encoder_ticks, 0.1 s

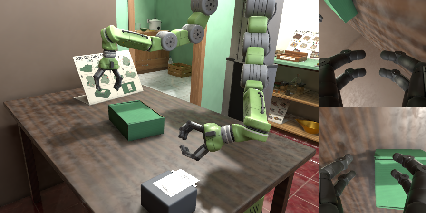R joints -3 25 43 37 41 -120 -137, 655 -168 168, 12 0 -99, -99 -1 -12, 73, tips 18 -44 147, 18 45 146, -18 45 146, -18 -44 147. L joints 48 15 25 39 103 -107 -106, 561 384 104, 67 -65 -36, 23 64 -73, 23, tips 18 20 131, 18 -20 131, -18 -19 130, -18 20 130. Torso joints 708. Base. Camera 1003 1071 544, -43 -83 -35, -89 45 2
2015,2328,2533,2469,2515,678,492,73,18,-44,147,18,45,146,-18,45,146,-18,-44,147,2598,2213,2329,2493,3219,830,841,23,18,20,131,18,-20,131,-18,-19,130,-18,20,130,708,0,0,2048

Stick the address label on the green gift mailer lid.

2016,2328,2531,2472,2510,684,488,74,18,-45,147,18,45,146,-18,45,146,-18,-44,147,2648,2201,2315,2476,3252,956,914,23,18,20,131,18,-20,131,-18,-20,131,-18,20,131,708,0,0,2048
